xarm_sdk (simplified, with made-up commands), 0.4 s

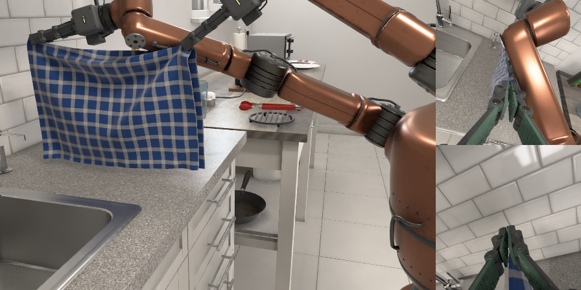R 959 -648 490, 78 -58 -26, -62 -77 -15, 2. L 677 -363 491, 50 -63 -59, -70 -70 15, 3. Camera 1080 489 555, -46 -83 -31, -87 49 0
right.set_servo_cartesian([959.3, -648.4, 489.6, -150.6, -72.8, -67.2])
right.set_gripper_position(15)
left.set_servo_cartesian([676.8, -362.8, 490.6, 165.9, -52.9, -34.0])
left.set_gripper_position(19)

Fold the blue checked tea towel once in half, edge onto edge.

right.set_servo_cartesian([958.9, -650.6, 490.8, -150.4, -72.9, -67.3])
right.set_gripper_position(34)
left.set_servo_cartesian([675.3, -362.9, 491.2, 166.0, -52.9, -34.1])
left.set_gripper_position(29)
